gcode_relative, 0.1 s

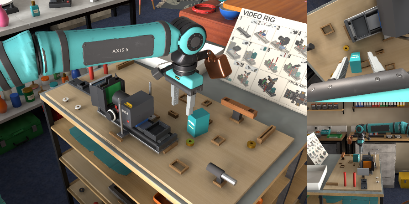R 555 -355 129, 0 0 -100, 42 91 0, 55. Base. Camera -151 -637 665, 73 39 -57, 47 -88 -1

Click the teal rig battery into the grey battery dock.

G91 G1 X7.3 Y-7.6 Z-5.5 A0.1 B0.1 C-0.9 S55.4
